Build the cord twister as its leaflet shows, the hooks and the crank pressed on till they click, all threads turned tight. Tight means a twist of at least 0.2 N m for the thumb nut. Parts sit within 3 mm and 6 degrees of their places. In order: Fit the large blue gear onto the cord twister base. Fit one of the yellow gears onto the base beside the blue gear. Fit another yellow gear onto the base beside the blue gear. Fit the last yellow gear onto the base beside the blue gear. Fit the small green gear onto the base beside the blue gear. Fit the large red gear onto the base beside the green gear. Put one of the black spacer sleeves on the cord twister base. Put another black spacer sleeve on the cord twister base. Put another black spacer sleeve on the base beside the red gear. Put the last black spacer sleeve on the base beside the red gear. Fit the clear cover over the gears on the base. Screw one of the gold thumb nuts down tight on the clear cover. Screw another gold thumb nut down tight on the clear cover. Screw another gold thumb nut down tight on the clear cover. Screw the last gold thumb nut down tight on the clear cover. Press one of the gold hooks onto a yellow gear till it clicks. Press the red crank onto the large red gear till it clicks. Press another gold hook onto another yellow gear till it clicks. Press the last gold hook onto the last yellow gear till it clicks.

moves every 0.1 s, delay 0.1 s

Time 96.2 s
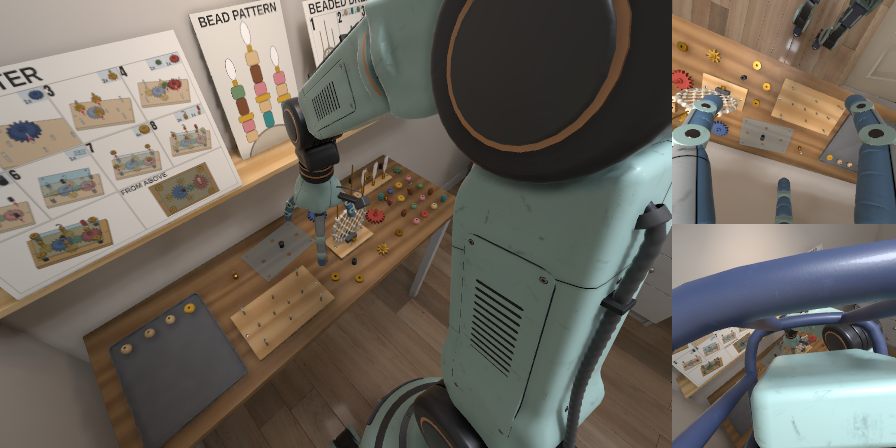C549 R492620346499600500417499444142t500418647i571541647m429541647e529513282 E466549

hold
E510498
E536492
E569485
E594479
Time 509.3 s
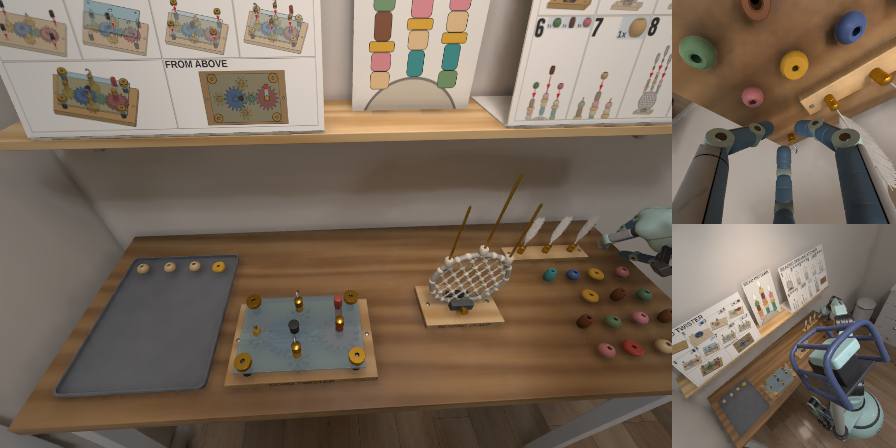C542 R655616357504588547451461578029t500478646i520511646m481511646e590536272 E497542

R500500501
hold
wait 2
R504501508502501500500
R508502517
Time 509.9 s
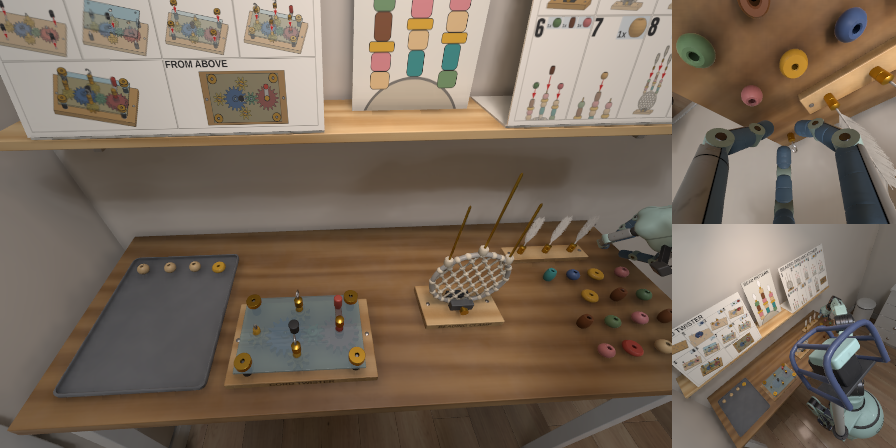C542 R656616358505587548452460578029t500478646i520511646m481511646e591537273 E497542

R509503522502500500500
R508502524503500500500
R508502526504501500500
R507503528504502500500
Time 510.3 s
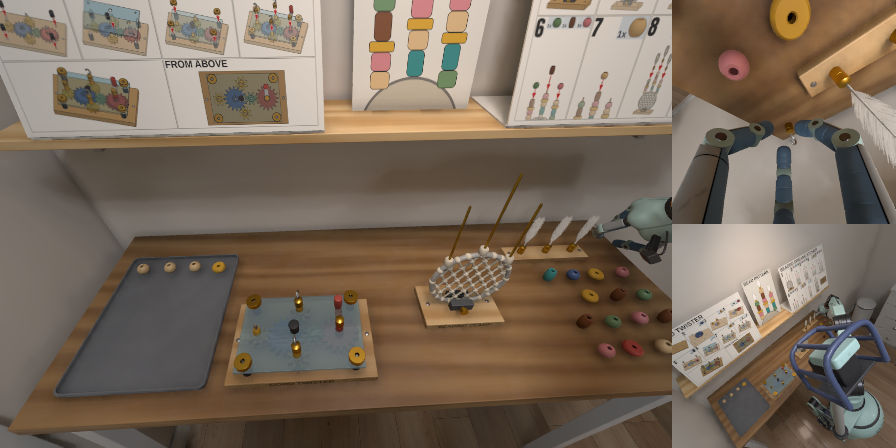C542 R659617367505586551452457577029t500478646i520511646m481511646e594542276 E497542

R504504529503502500500
R502503527503502500500
R501502518
R501501508
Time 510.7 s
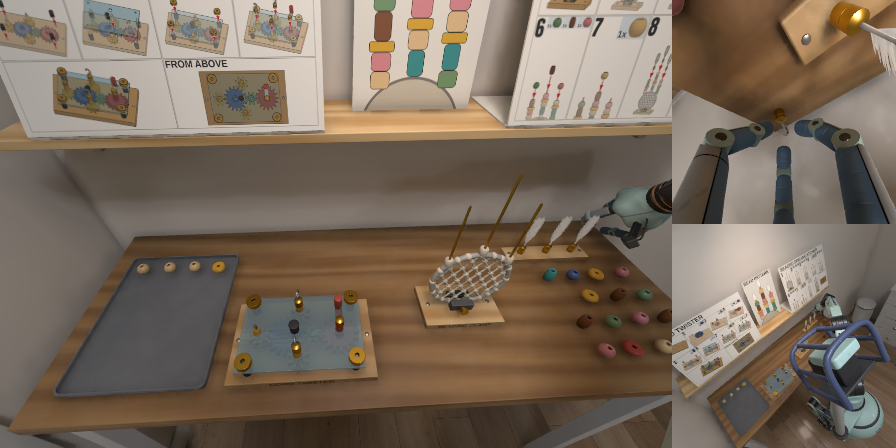C542 R661618379506584554454454576029t500478646i520511646m481511646e598551282 E497542

R500500503
R500500502501500500500
hold
hold
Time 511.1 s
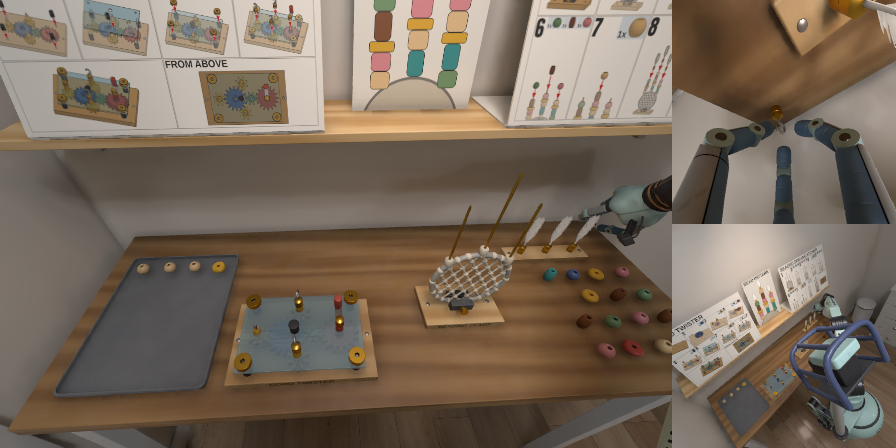C542 R661618381506583555454454576029t500478646i520511646m481511646e599553283 E497542

R501502502498501499500
R502505504496502497500
R502509505494501495500
R501511505492500494500
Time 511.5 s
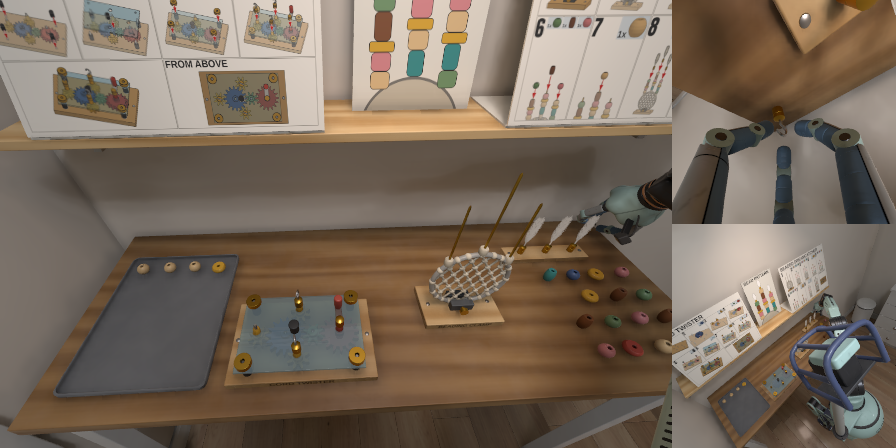C542 R661620382509585551454458578029t500478646i520511646m481511646e599555284 E497542

R499513504491499493500
R498513503491499493500
R498509501492500494500
R499505501493501495500
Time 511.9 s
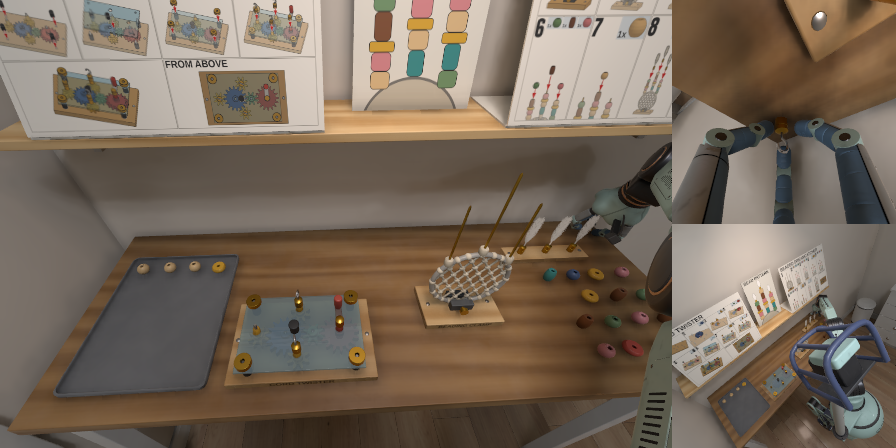C542 R661625383517590540450473582029t500478646i520511646m481511646e598560289 E497542

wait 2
Rt500499500
hold
Rt500504500i496498500m503498500
hold
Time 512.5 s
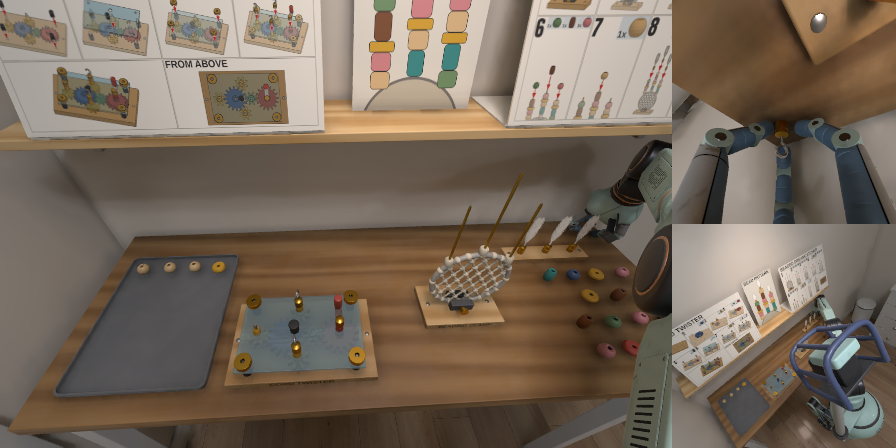C542 R661626383521591535450479584029t500478646i519511646m481511646e597562291 E497542

Rt500504500i496498500m504498500
Rt500504500i496498500m504498500
Rt500504500i496498500
Rt500504500i496498500m504498500
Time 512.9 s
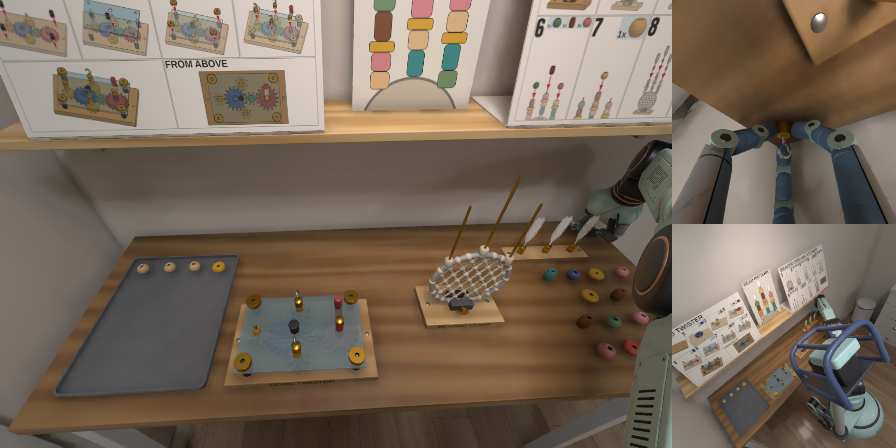C542 R661626383521591535450479584020t500482646i515509646m484509646e597562291 E497542

Rt500499500i500499500m504498500
Rt500499500i501500500
Rm504498500
hold
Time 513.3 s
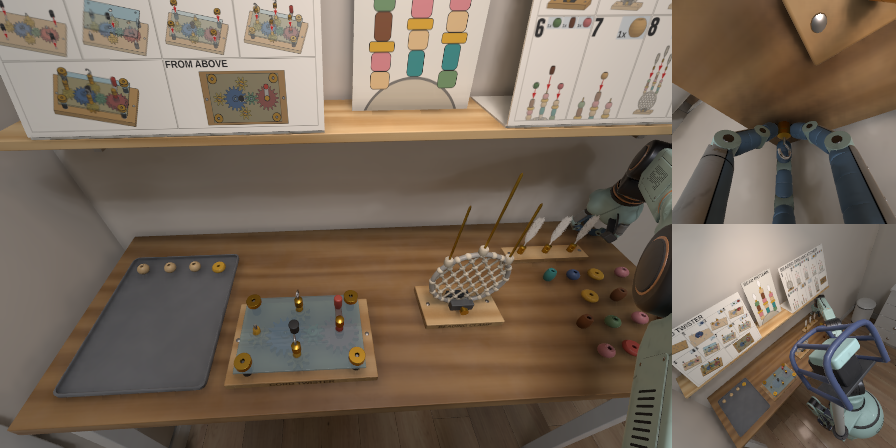C542 R661626383521591535450479584015t500483647i514509647m489507646e597562291 E497542

Rm504498500
Rm504497500
Rm504497500
Rt500503499i496497498m503498498
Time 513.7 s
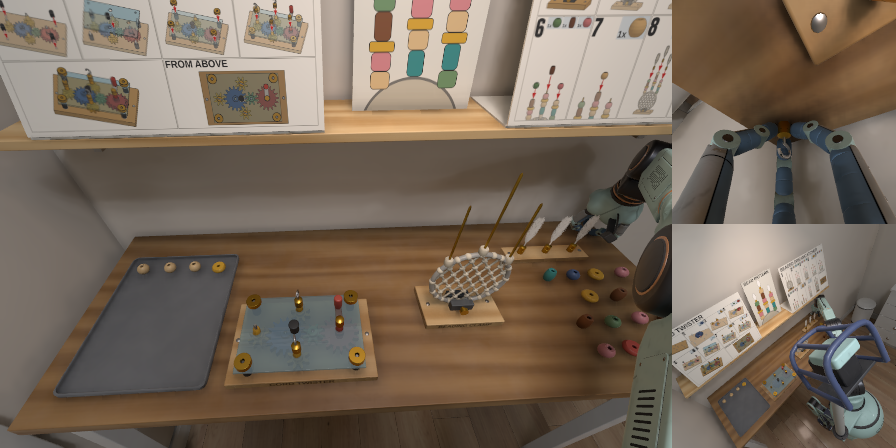C542 R661626383521591535450479584013t500483647i515509647m492505647e597562291 E497542

Rt500506497i492495496m506497495
Rm505497496
Rt500506498m505497497
R500497500502500499500t500506498i492495496m506497497
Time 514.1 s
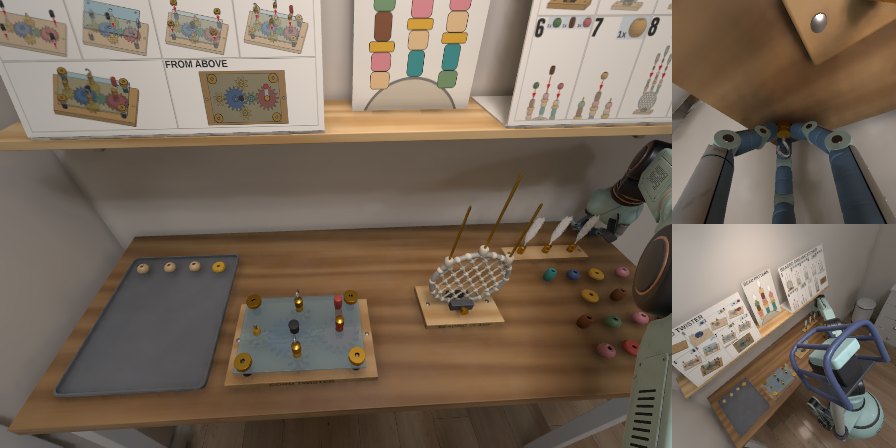C542 R661626383521591535450479584009t500485646i513508646m494503645e597562291 E497542

R500493500503500498500t500507497i491494495m506496496
R499490499504500497500
R499489499505500497500m505497497
R499491499504500498500i492493496
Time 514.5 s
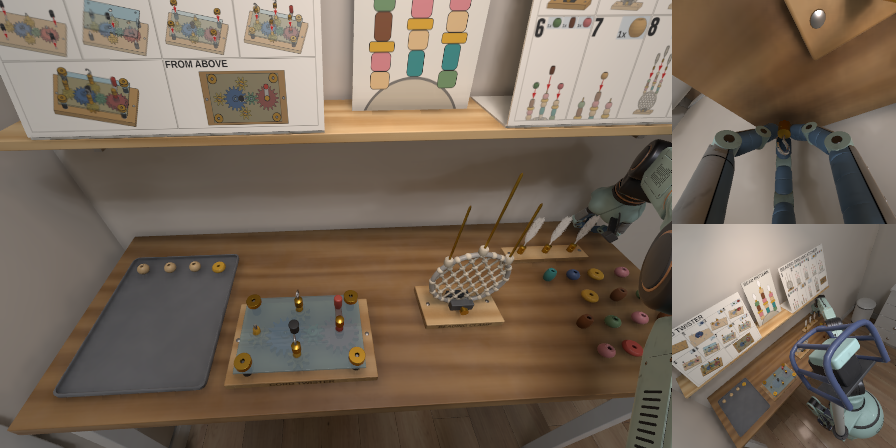C542 R661623383523589539449477583008t500485646i512508646m495502645e595558289 E497542

R500495500503500499500
R500498500
R500499500t500508496i491492495m506497497
hold
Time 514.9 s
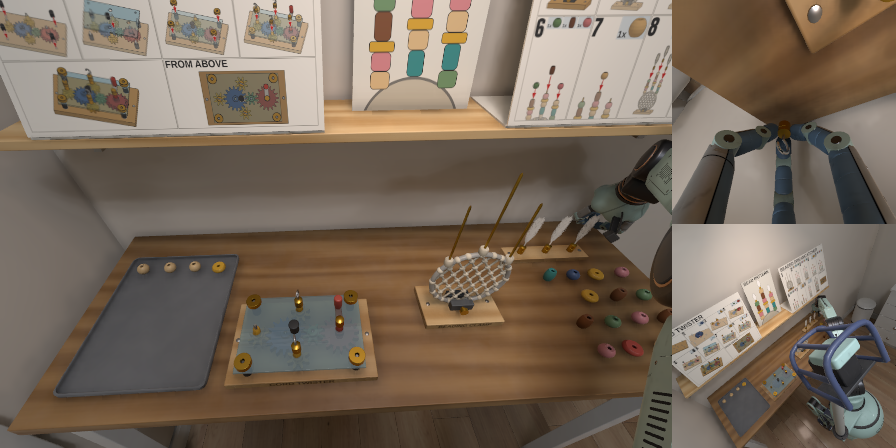C542 R661621383525587543449474582008t500485646i512508646m495502645e594554287 E497542

Ri491492494
Rm507497496
Rt500509496i491491494
R500499499
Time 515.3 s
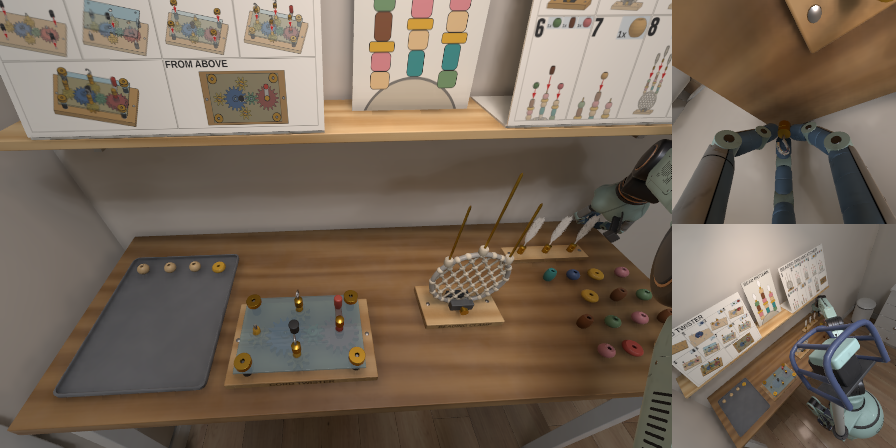C542 R661620383525587543449474582007t500485646i512508646m495502645e594554287 E497542

R501499493i490491494
R501498485500499500500t500510495
R501497479500498501500i490490493
R501497475499499502500
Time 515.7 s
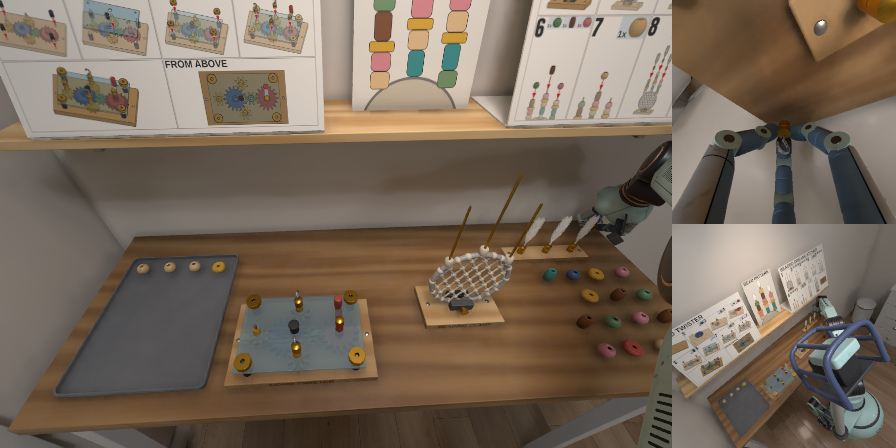C542 R661620379525587543448474582007t500485646i512508646m495503645e593551285 E497542

R499497473499499502500i489490493m507496496
R497497474499499501500
R494497473499499501500
R489497471498499502500
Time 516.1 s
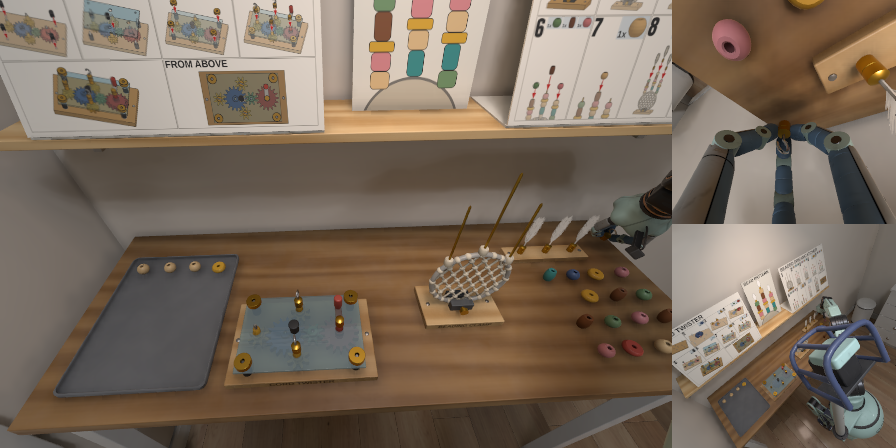C542 R661619369522587544448473581007t500485646i512508646m495502645e591543279 E497542

R483495470
R476495469498499501500
R467495467497500501500t500511495i490489493m507497497
R461496468496501501500
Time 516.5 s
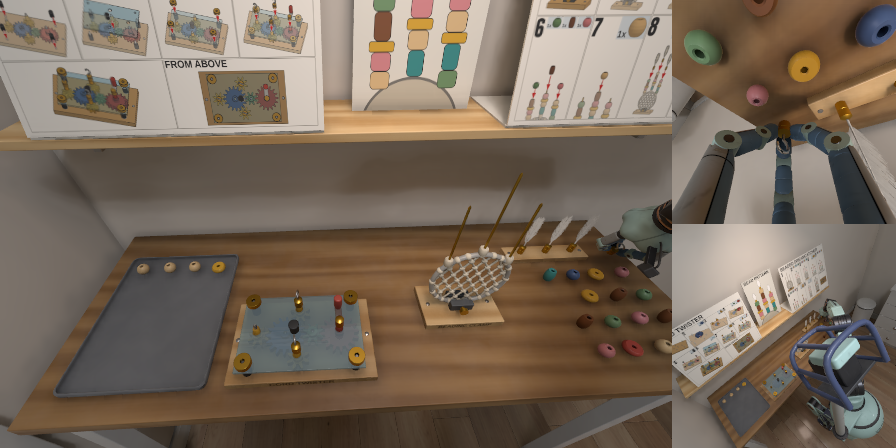C542 R654617355520588542447473580007t500485646i512508646m495502645e583533271 E497542

R455496470496501501500
R453497471496501501500
R451497471496501501500
R449497472497502501500
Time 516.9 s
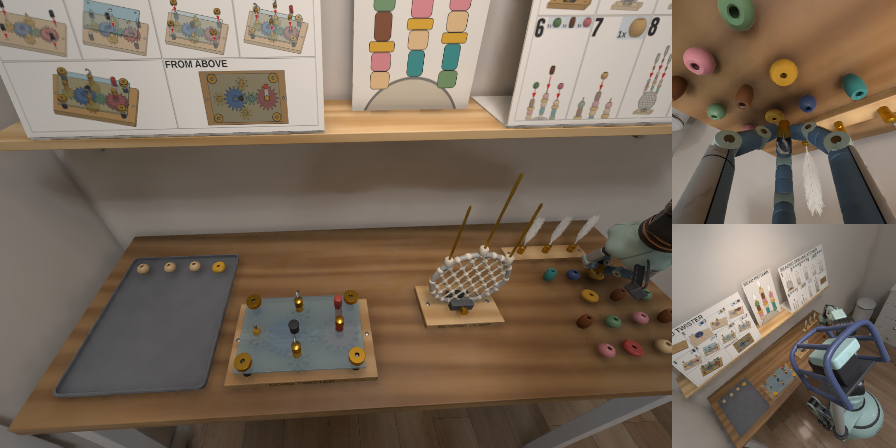C542 R635616342520590538448477582007t500485646i512508646m496502645e570522261 E497542

R446497472497502501500
R445497471496502502500
R444496471
R446496472497501501500t500511494i489489492m505497496
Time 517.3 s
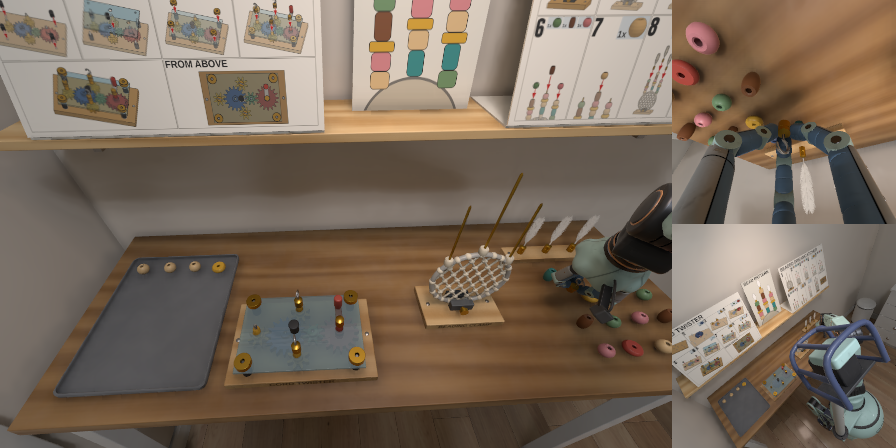C542 R609615327520592533452480585007t500485646i512508646m496502645e553514242 E497542

R448496475497502502500
R451495478
R451495480498501502500
R450495482498501502500
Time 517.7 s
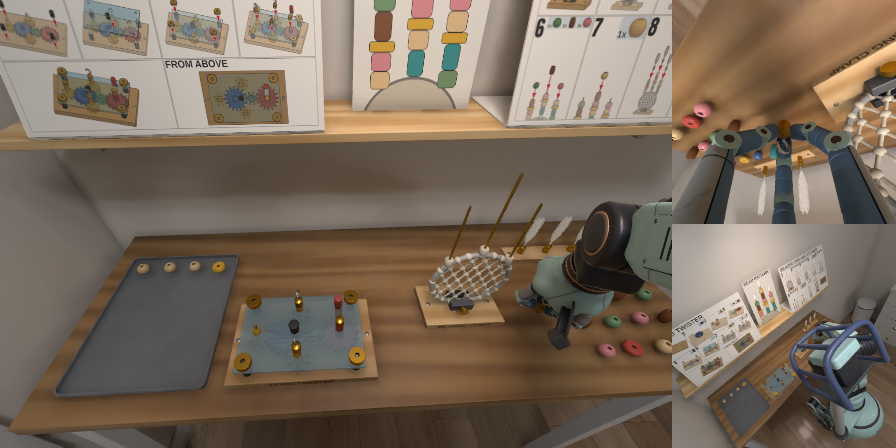C542 R590613317520593531454482587007t500485646i512508646m496502645e548512229 E497542

R450494486498501502500
R450494488498501502500
R448494491498501502500
R446494493498501503500
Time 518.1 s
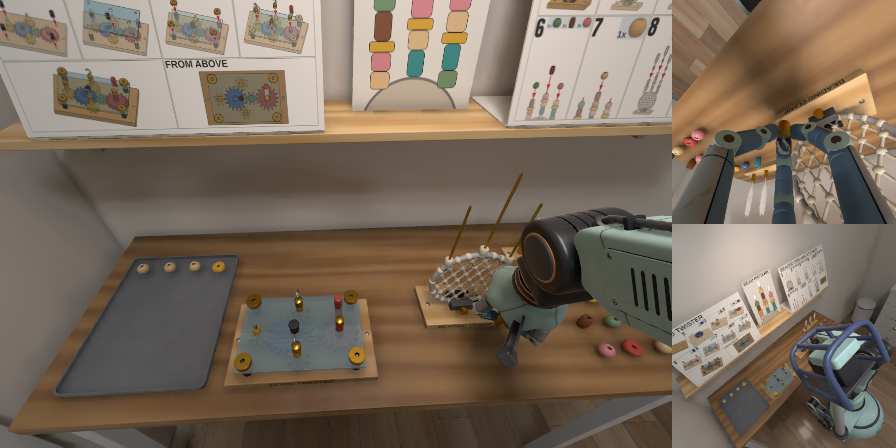C542 R569611310520594528455483588007t500485646i512508646m496502644e551511216 E497542

R443493496497500503500
R441493498497500502500
R439493500497500502500
R440493501496500502500
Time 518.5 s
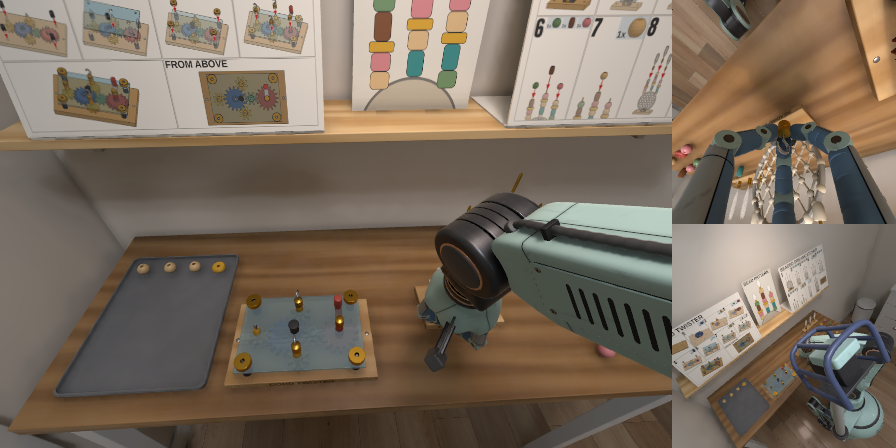C542 R544608307518595524457485589007t500485646i512508646m496502644e561511219 E497542

R438492503496499502500
R437493504497499502500i489488492m505497498
R439494504497500502500
R440494504497500502500
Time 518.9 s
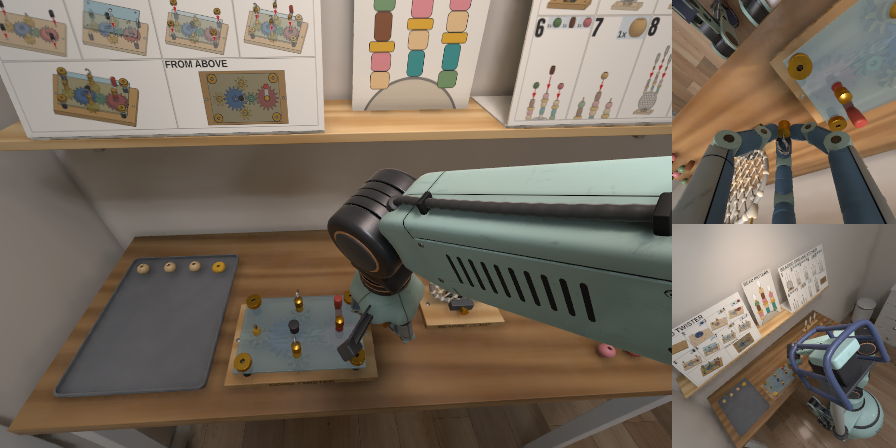C542 R519605307516597520456489589007t500485646i512508646m496502645e559512233 E497542

R442495504497499502500
R444497503497499502500
R449499503497500502500
R453500503498500502500
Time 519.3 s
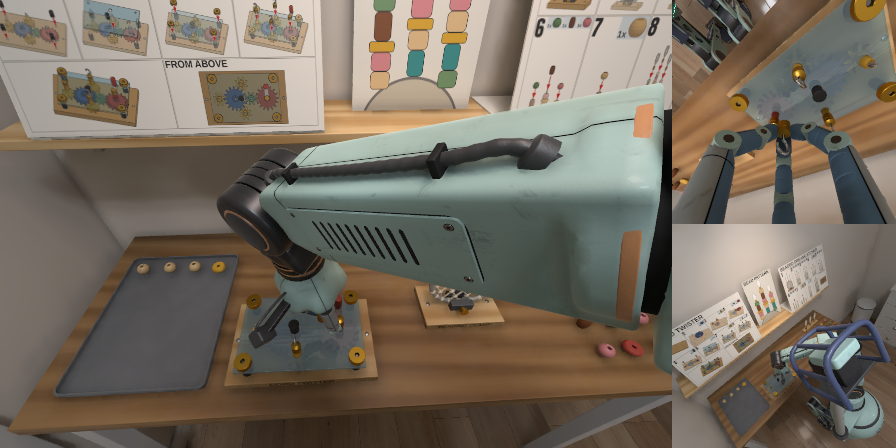C542 R494603308515598515456493589007t500485646i512507646m496502645e548515246 E497542

R453502502498500501500
R454505501498500501500
R464510500
R478512500499499501500
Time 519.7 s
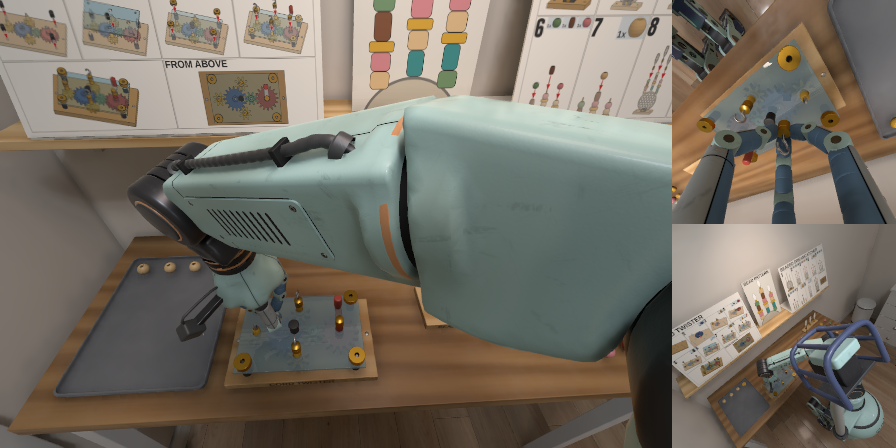C542 R473604309514598512456496590007t500485646i512507646m496502645e534520254 E497542

R489510500
R497506500
R500503500
hold
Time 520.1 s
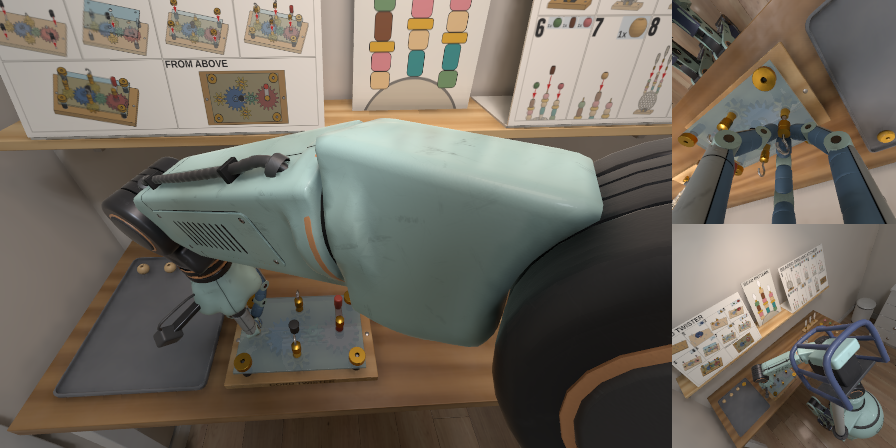C542 R467608309513599511455496589007t500485646i512507646m496502645e529523257 E497542

hold
hold
R501503500501500500500
R501505500502500499500t500512494i490487492m505497497
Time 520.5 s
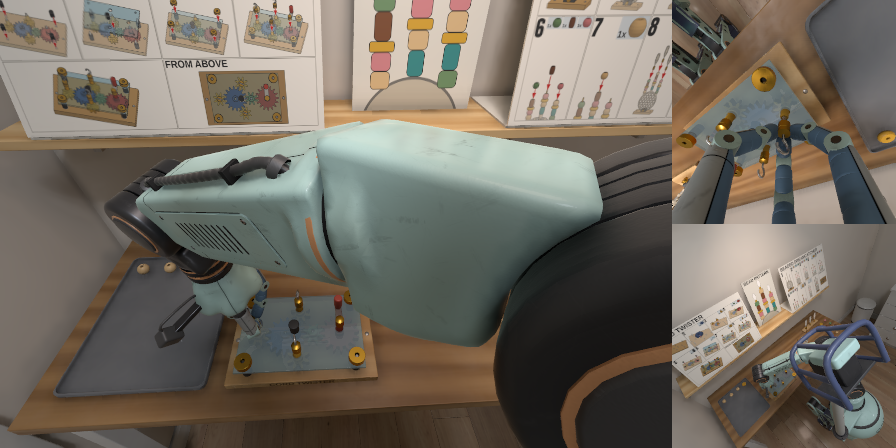C542 R467609309513599511455496589007t500485646i512507646m496502645e529523257 E497542

R501506500
R500507500
R500507500
R500506500
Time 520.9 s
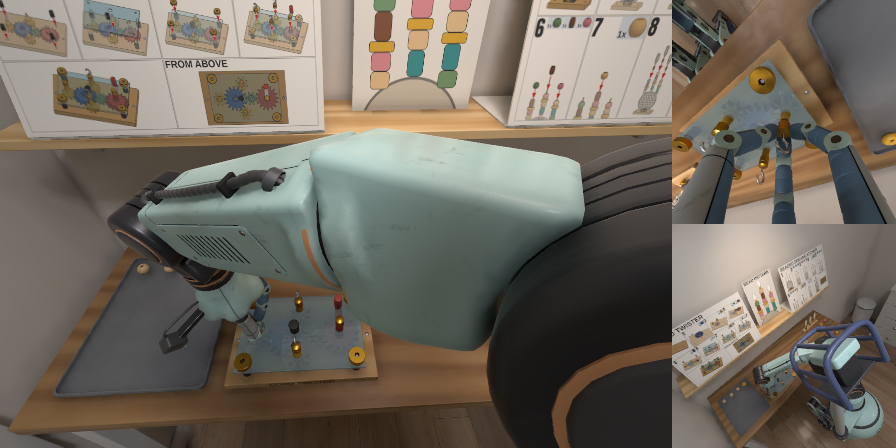C542 R468612309514598513455495589007t500485646i513507646m496502645e528523257 E497542

hold
R500502500
hold
hold
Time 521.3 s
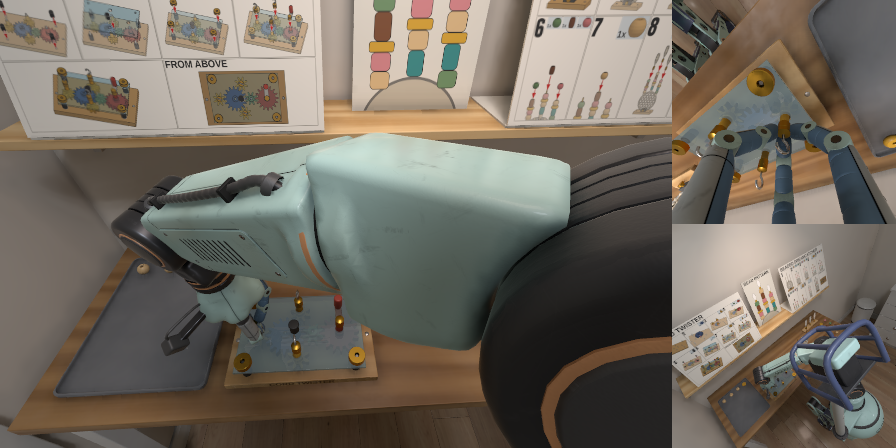C542 R468613309514598513455495589007t500485646i513507646m496502645e528523257 E497542

Rt500509495i491491494m503498498
Rt500503498i497497498m501499499
Rt500499500i501500500m499501500
Rt500497500i503501500m497501500
Rt500496500i504501500m496502500
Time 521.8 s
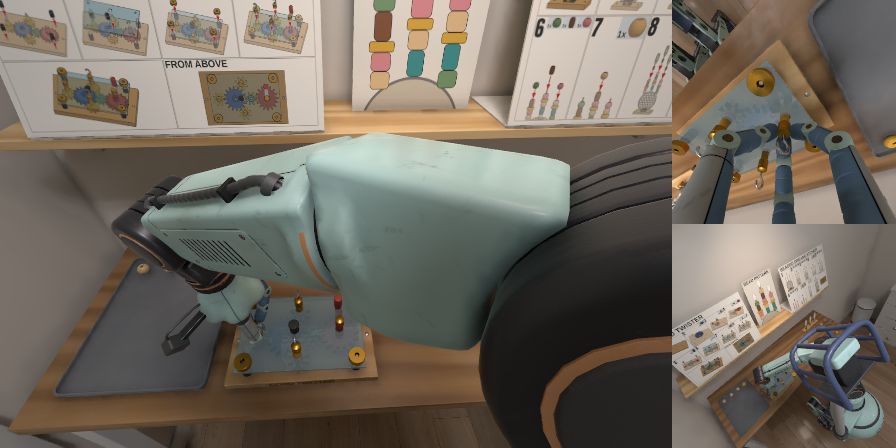C542 R468613309514598513455495589009t500484646i513508646m495503645e528523257 E497542

Ri503501500
hold
Rt500501500i500500501m493504501
R500500500499500501500t500501500m493505501
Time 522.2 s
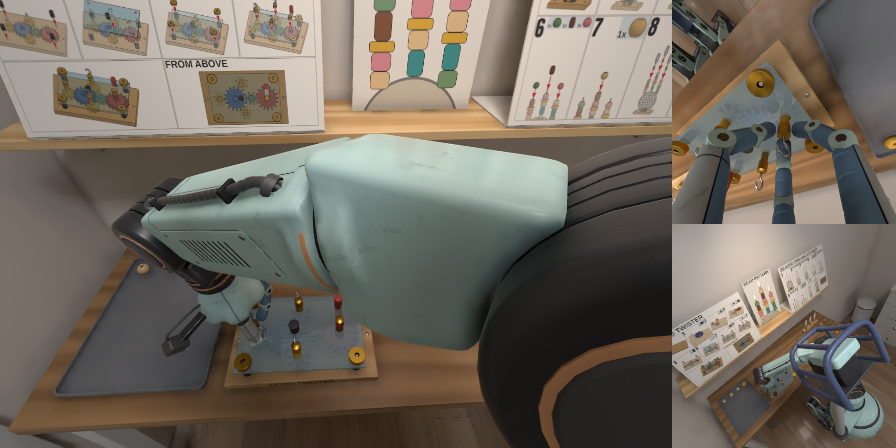C542 R468613309514598513455495589016t500481646i517509646m491505645e528523257 E497542

R500500499496500504500t500500501m493504501
R500501499494500507500
R500502499493500509500
R500501498492500509500
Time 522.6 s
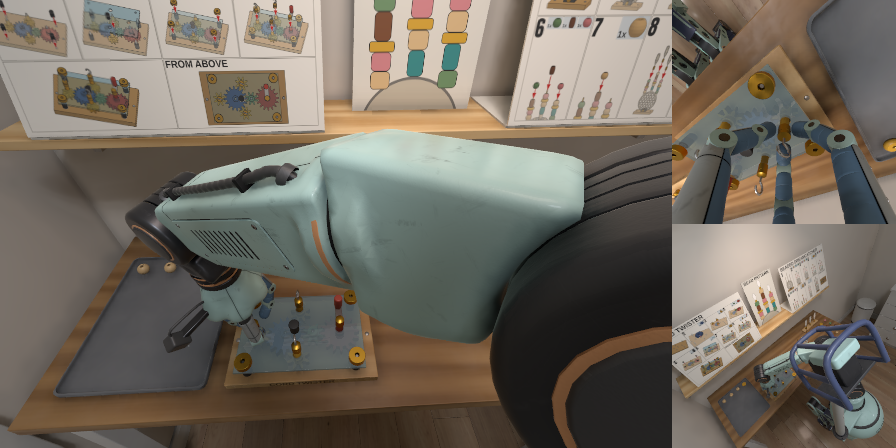C542 R467613309507600506455497589022t500481647i516509647m484509646e531523258 E497542

Ri501501500
hold
hold
Rt500505500i495497500m504498500
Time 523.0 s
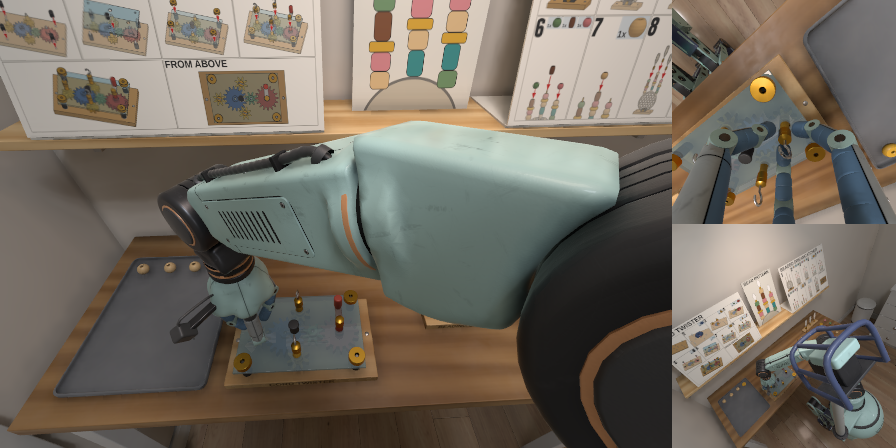C542 R467613308500600501455500590023t500481647i517510647m483509646e532522258 E497542

hold
Rt500505500m504498500
Rt500505500i495497499m504498500
Rt500503500i499499499m504498500
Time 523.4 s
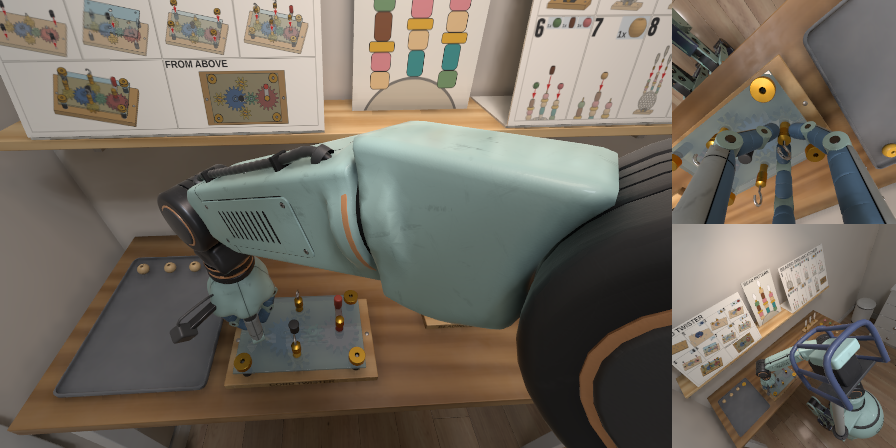C542 R467613308500600501455500590013t500486647i513507647m487507646e532522258 E497542

Rt500500499m504498500
Rt500506497i492495496m506497497
Rt500516492i480488488m517490489
Rt500520489i475486483m522487484
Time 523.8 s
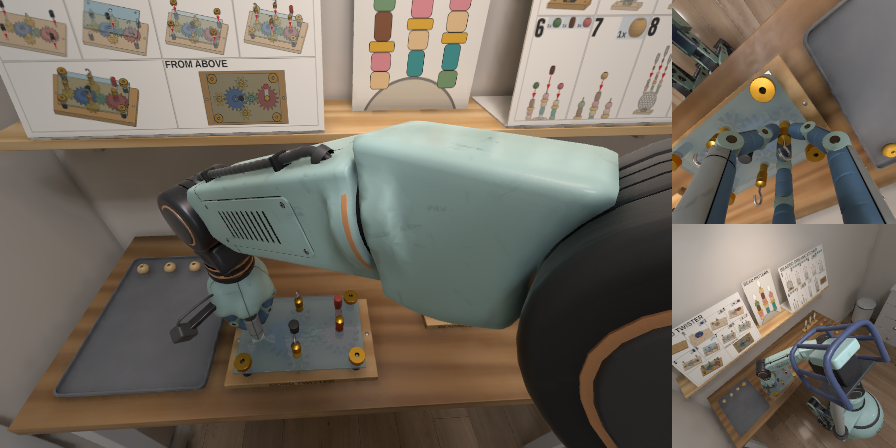C542 R467613308500600501455500590010t500487647i512507647m489506647e532522258 E497542

hold
R500501500i476485483m521489485
R500502500
R500503500t500517490
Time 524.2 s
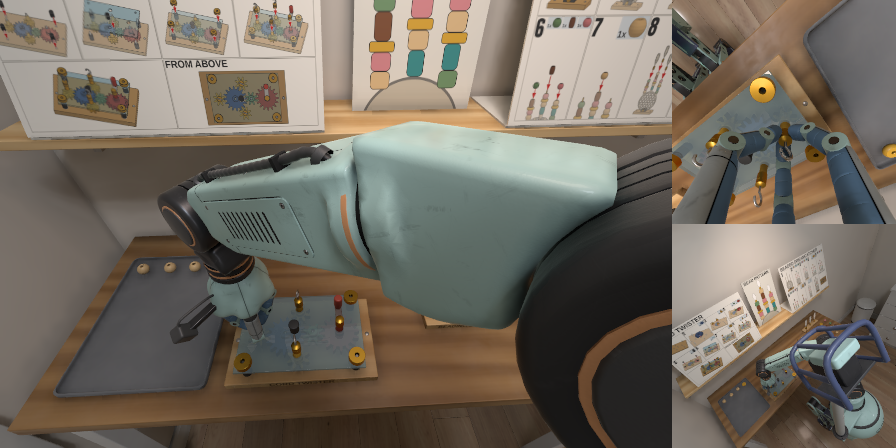C542 R467614308500600501455500590008t500489646i511507647m490505646e532522258 E497542

R500503500499500500500
R500505500t500518489i475484481m522489484
R500507500500500500500t500521487i472482478m525488481
R500508500t500523485i470481475m528487478
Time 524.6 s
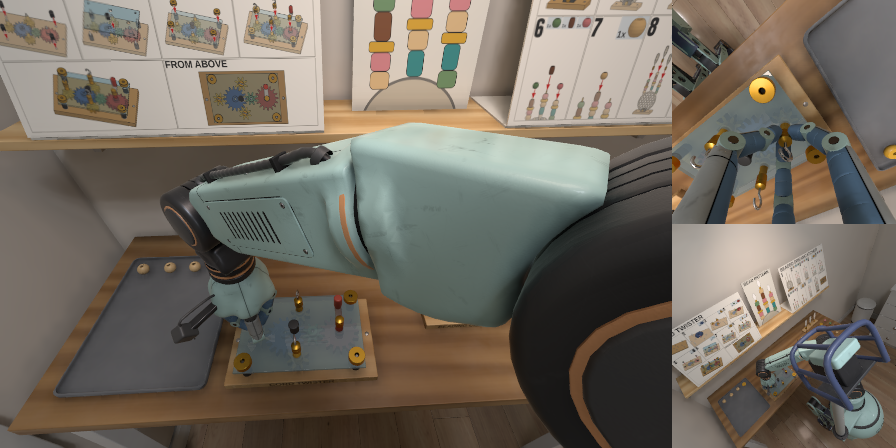C542 R467614308500600500456500590007t500489646i511507646m490505645e531523258 E497542

R500509500t500524485i469480474m528486478
R499510500
Ri469481474m528485477
hold
hold
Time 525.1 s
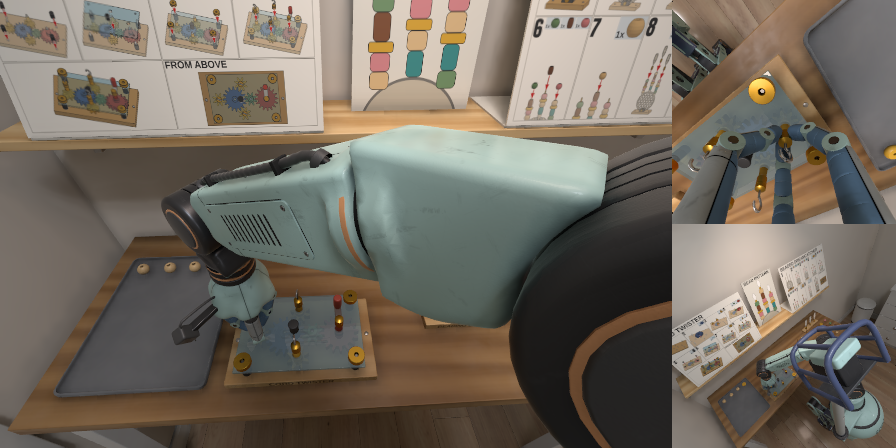C542 R467615308500600501456499590007t500489645i511507646m490504645e531523259 E497542

R500506500t500522487i472483479m525487481
R500503500t500520488i474484481m523488483
R500500500t500518490i475485483m522489485
R499497500i476485484m521490486
R499497500t500517490i477486484m520490486
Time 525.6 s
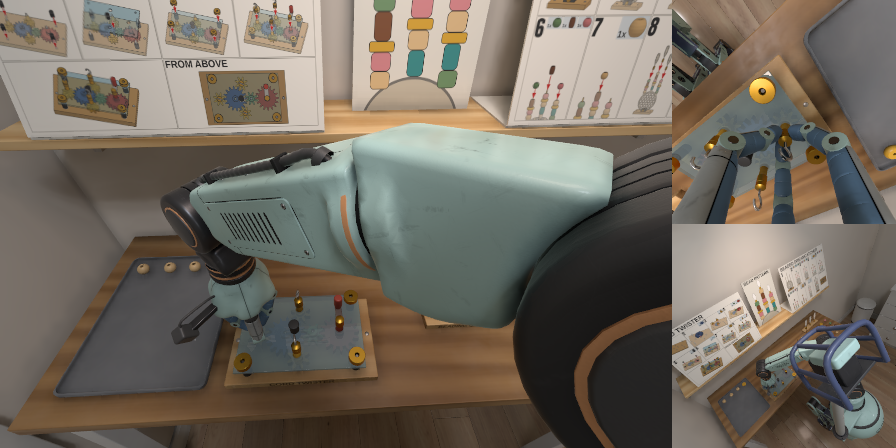C542 R467614308500600500456500590007t500489646i511508646m490504645e532522258 E497542

R500497500t500512494i483489490m514494492
Rt500511494i484489490
Rm514494492
Ri485490490
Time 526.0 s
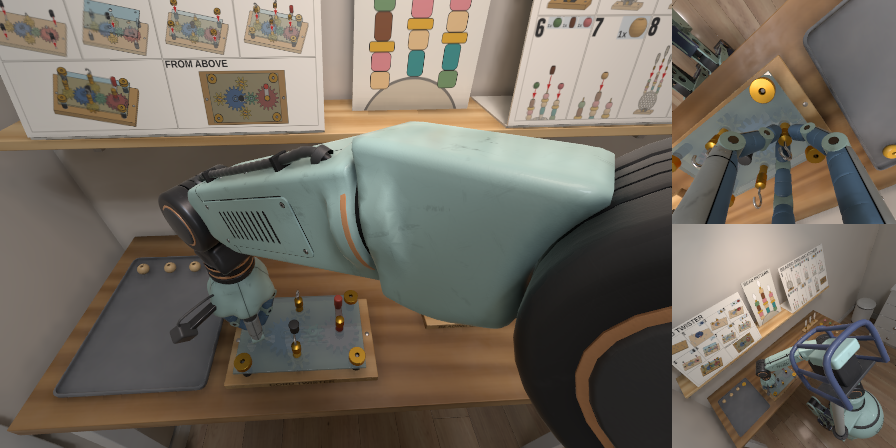C542 R467614308500600500456500590008t500488646i511508647m490505646e532522258 E497542

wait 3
R500497500
hold
R500497500
Rt500513493i483489489m515492490
Rt500514493i481488488m517491489
Rt500516491i480487486m519490487
Rt500508496i489493494m510495494
R500496500t500500499i500500501m500501500
Rt500498500i502501500m498501500
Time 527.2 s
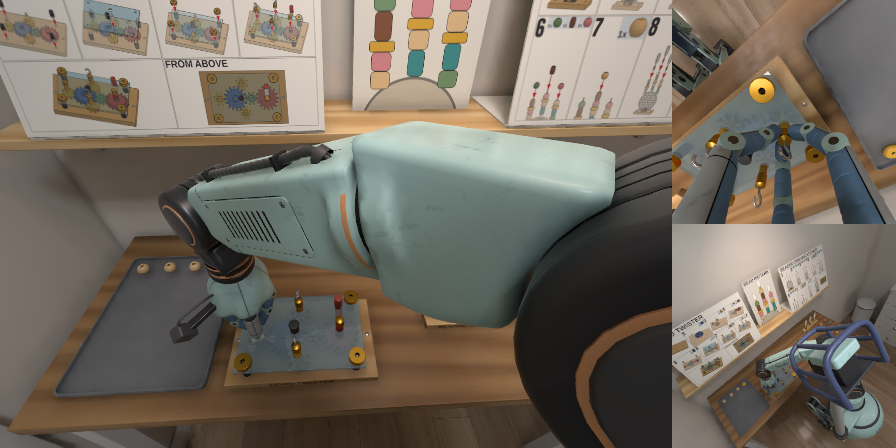C542 R467614308500600500456500590009t500488646i511508647m489504646e532522258 E497542

Rt500496500i503502500m497502500
Rt500490500i509505499m492506500
Rt500489500i509505499m491507500
Rt500493500i507503499m493505500
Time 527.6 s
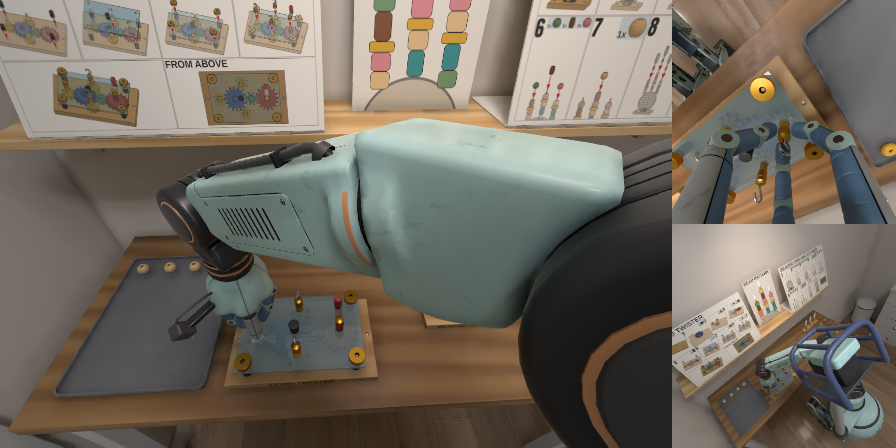C542 R467612308500600500456500590023t500480647i517511647m484508646e532522258 E497542

Ri503501500
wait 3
Ri500499500
R500496500
R500490500
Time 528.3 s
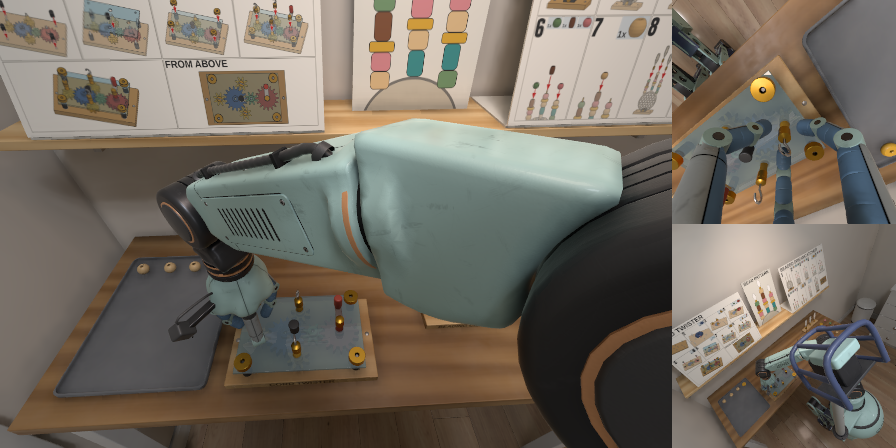C542 R467612308500600500456500590033t500475647i522513647m479512646e532522258 E497542

R500484500
R500480500
R501476500
R503473499
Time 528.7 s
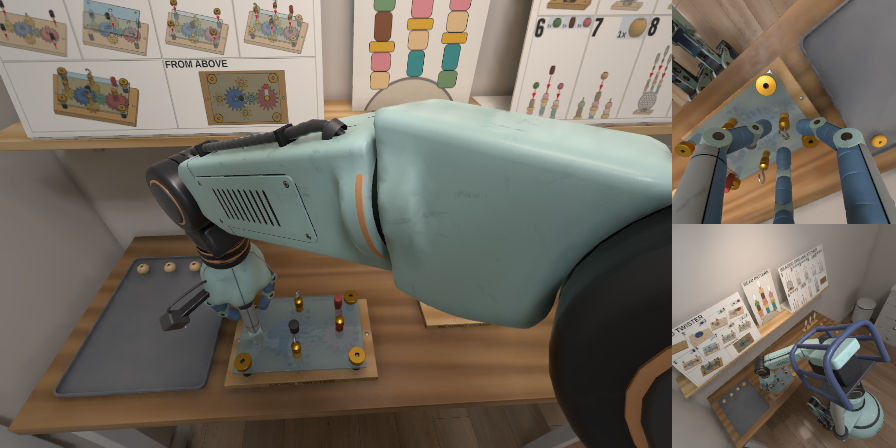C542 R467605308500600500455500590033t500475647i522512647m479512646e533521257 E497542

R508466496500500501500
R517459490
R522457485499500501500
R519460482499500500500
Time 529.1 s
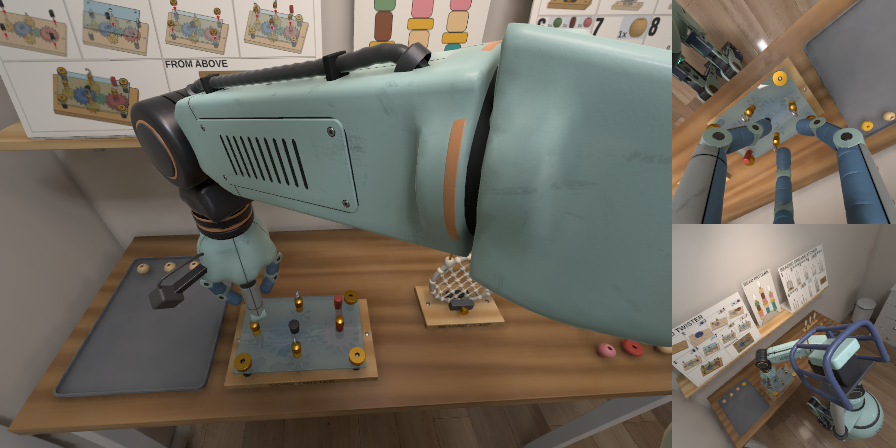C542 R472589305499600500455499589033t500475647i522512647m479512646e539518252 E497542

R514468483
R509479487500500498500
R505488493
R501495497
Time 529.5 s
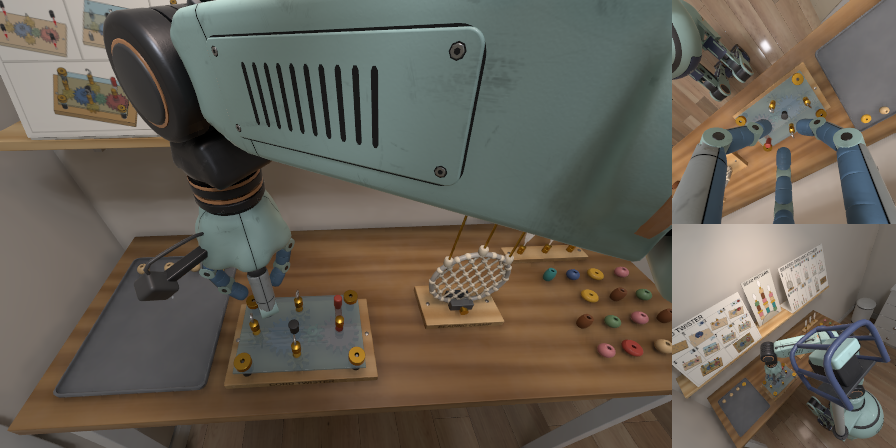C542 R478577298500600500455500589033t500475647i522512647m479512646e547515246 E497542

hold
hold
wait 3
R500502501
hold
